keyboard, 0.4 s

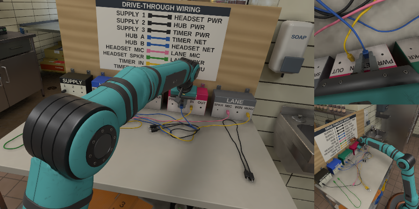R 146 435 856, 7 91 42, -99 0 16, 15. Base. Camera 490, 3 46 89, 100 -6 0

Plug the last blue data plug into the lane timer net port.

> d1 w9 x15
